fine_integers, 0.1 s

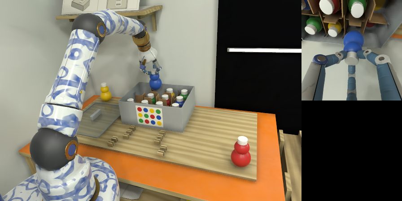R 734 14 232, 44 -1 -90, 36 92 17, 26, tips 0 -20 147, 18 11 146, -20 11 146. Base. Camera -252 -432 617, 80 39 -45, 39 -92 -9
73366,1442,23212,5487,26311,1133,2645,0,-2008,14656,1811,1060,14620,-1952,1141,14575,0,0,0

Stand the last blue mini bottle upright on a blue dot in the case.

73926,1568,19551,5608,27037,573,1188,0,-755,14118,307,173,13892,-475,274,13866,-3,3,0
